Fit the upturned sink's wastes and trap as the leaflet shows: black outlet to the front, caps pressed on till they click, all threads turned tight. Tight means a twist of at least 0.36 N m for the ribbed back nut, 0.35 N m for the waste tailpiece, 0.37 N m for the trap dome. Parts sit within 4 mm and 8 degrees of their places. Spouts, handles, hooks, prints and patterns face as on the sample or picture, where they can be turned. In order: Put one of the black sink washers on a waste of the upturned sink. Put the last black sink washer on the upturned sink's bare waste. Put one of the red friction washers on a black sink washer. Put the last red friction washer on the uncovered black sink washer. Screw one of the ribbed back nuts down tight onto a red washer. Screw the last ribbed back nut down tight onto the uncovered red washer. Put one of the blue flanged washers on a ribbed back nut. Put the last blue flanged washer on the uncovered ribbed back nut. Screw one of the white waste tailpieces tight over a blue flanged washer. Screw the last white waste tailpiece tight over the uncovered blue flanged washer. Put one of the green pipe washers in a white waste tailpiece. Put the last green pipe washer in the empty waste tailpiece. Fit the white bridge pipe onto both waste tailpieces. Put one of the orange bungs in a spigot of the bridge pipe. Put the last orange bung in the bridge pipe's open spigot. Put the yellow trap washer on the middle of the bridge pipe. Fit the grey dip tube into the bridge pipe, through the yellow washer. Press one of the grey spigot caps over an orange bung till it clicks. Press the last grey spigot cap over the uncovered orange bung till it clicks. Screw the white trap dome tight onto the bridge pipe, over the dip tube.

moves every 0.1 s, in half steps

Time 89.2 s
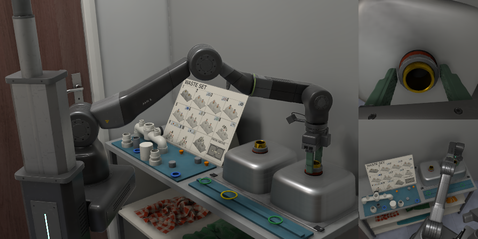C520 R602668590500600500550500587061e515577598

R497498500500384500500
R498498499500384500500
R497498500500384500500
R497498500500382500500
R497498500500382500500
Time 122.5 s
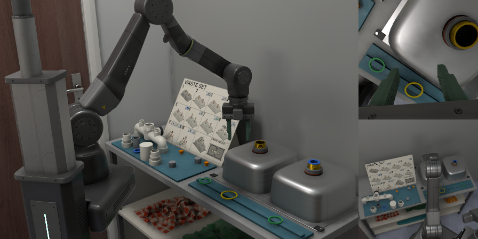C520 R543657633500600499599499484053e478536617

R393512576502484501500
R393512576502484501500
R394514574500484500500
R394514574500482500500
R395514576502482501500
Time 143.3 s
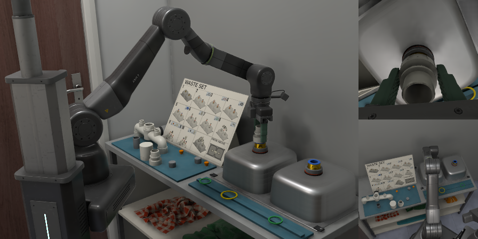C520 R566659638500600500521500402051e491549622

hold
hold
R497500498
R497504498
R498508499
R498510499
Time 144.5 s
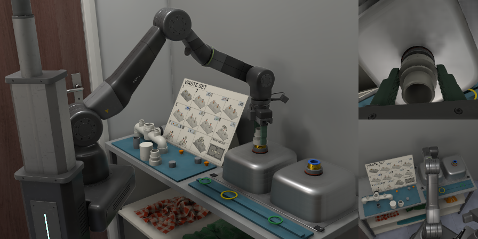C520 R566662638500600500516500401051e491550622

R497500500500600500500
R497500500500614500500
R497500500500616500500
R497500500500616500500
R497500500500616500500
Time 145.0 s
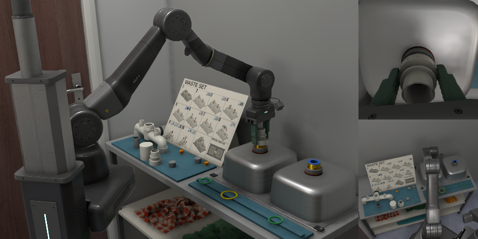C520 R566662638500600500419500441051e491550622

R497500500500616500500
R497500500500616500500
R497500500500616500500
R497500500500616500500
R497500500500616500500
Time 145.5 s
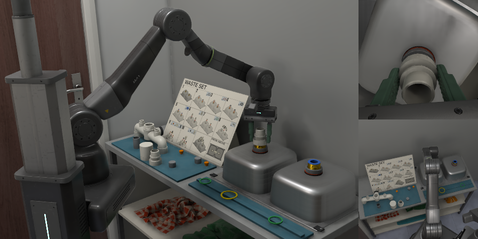C520 R566662638500600500412500547051e491550622

R497500500500618500500
R497500500500618500500
R497500500500616500500
R497500500500616500500
R497500500500616500500
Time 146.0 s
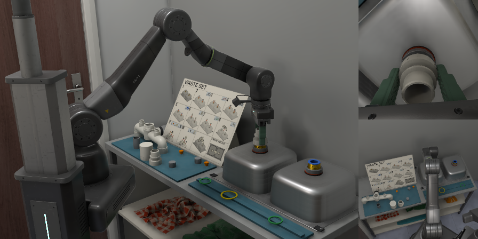C520 R566662638500600500504500600051e491550622

R497500500500616500500
R497500500500616500500
R497500500500616500500
R497500500500616500500
R497500500500616500500
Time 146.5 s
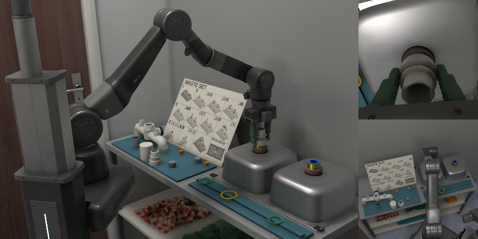C520 R566662638500600500592500540051e491550622

R496500499500616500500
R496500499500616500500
R496500499500616500500
R497500500500618500500
R497500500500610500510
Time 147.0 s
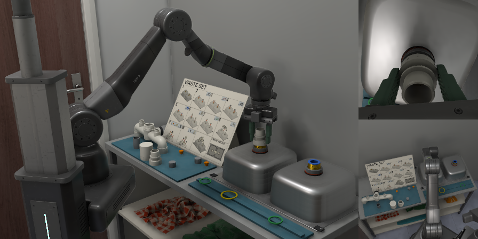C520 R566662638500600500576500435051e491550622

R497500500500566500508
R497500500500522500500
hold
R498498499500490500500
R498498499500450500500
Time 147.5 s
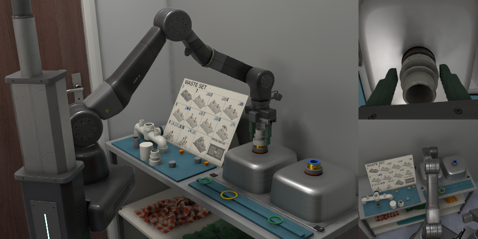C520 R566662638500600500569500427059e491550622

R498498499500406500500
R498498499500386500500
R497498498500384500500
R497498498500384500500
R498498499500384500500
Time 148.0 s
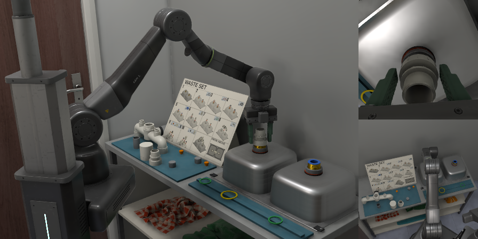C520 R566662638500600499597500526059e491550622

R498498499502384501500
R498498499502384501500
R498498499500384500500
R497498500501384498500
R497498500500384500500
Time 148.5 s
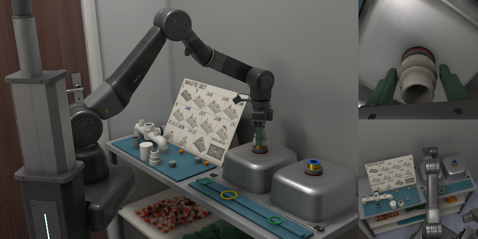C520 R566662638500600500519500598059e491550622

R497498498500384500500
R498498499500384500500
R498498499500384500500
R498498499500384500500
R498498499500384500500
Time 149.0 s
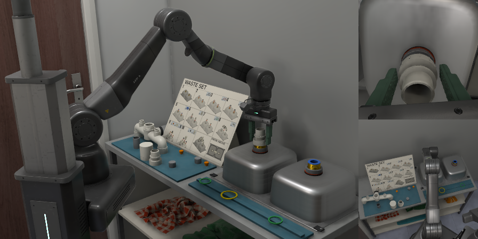C520 R566662638500600500420500560059e492550622

R497498498500384500500
R496498499500384500500
R498498499501384498500
R498498499501384498500
R498498499500384500500
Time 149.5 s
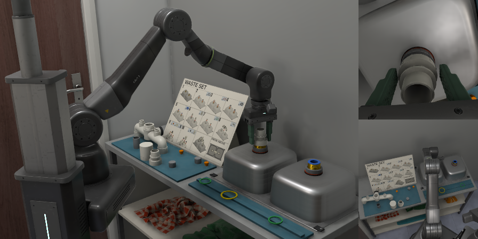C520 R566662638500600500411500454059e491550622

R497498500500382500500
R498498499500382500500
R498498499500384500500
R498498499500384500500
R498498499501392498478
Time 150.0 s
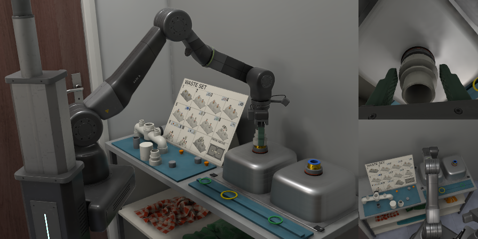C520 R566662638500600500502500400059e492550622

R498498499501434498500
R497498498500478500500
R497498500
hold
hold
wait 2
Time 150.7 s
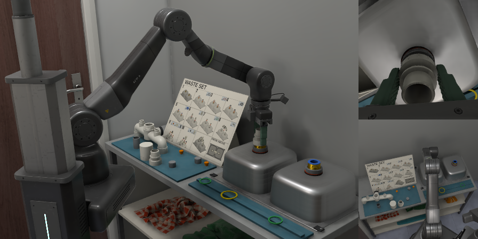C520 R566662638500600500521500402051e491550622

R498498499500550500500
R498498499500600500500
R498498499500614500500
R497498500500616500500
R497498500500616500500
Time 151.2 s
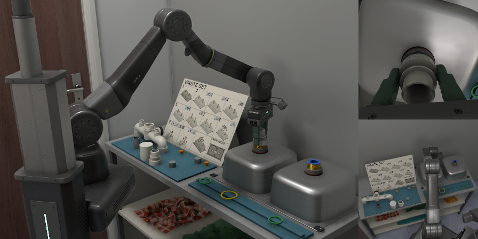C520 R566662638500600500434500425051e491550622

R497498500500616500500
R497498500500616500500
R497498500500616500500
R496498499500616500500
R496498499500616500500
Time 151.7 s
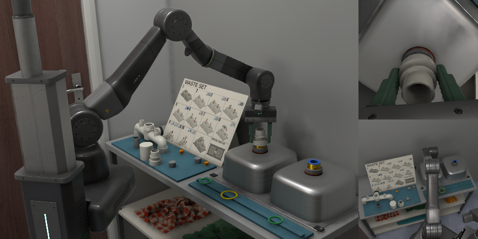C520 R566662638500600500404500526051e491550622

R496498499500616500500
R496498499500618500500
R496498499500618500500
R497498500500616500500
R497498500500616500500
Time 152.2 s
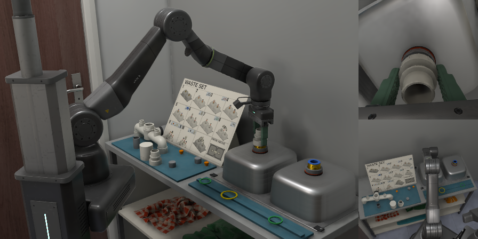C520 R566662638500600500482500598051e491550622

R497498500500616500500
R497498500500616500500
R497498500500616500500
R497498500500616500500
R497498500500616500500
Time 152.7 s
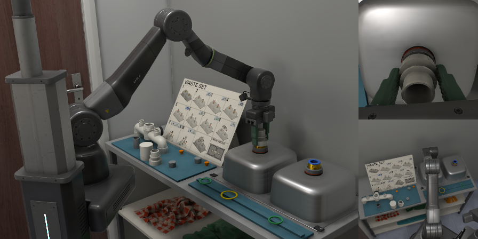C520 R566663638500600500580500559051e492550622

R497498500500616500500
R497498500500616500500
R497498500500616500500
R497498500500616500500
R497498500500618500500
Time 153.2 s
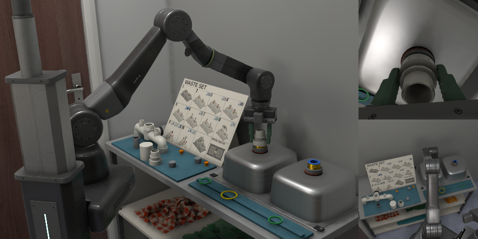C520 R566663638500600500589500454051e492550622

R497498500500610500510
R497498500500566500509
R497498500500522500500
hold
R498498499500492500500
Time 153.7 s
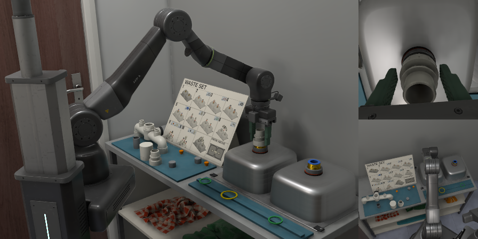C520 R566663638500600500563500422060e492550623

R498498499500450500500
R498498499500406500500
R497498498500386500500
R497498498500384500500
R498498499500384500500
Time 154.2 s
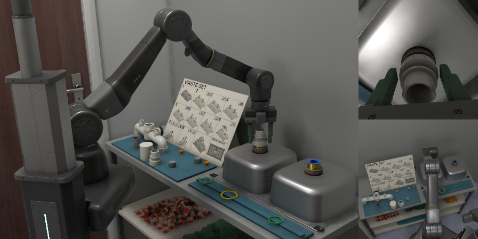C520 R566663638500600500600500504060e492550622

R498498499500384500500
R498498499502384501500
R498498499502384501500
R498498499500384500500
R497498500500384500500
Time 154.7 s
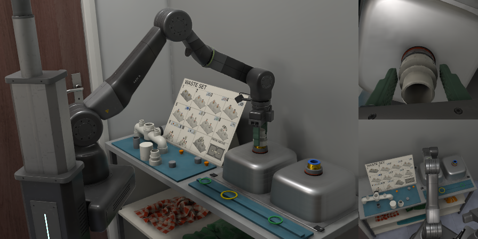C520 R566663638500600500540500591060e492550622

R497498500500384500500
R497498498500384500500
R497498498500384500500
R498498499500384500500
R498498499500382500500
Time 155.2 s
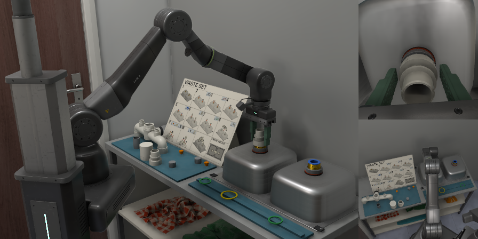C520 R566663638500600500435500576060e492550622

R497498500500382500500
R497498500500384500500
R498498499501384498500
R498498499500384500500
R497498498500384500500
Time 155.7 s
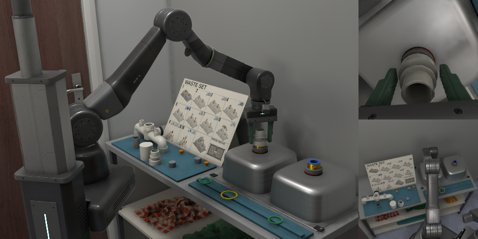C520 R566663638500600500403500475060e492550622

R498500499500384500500
R498498499500384500500
R498498499500384500500
R498498499500384500500
R498498499500384500500
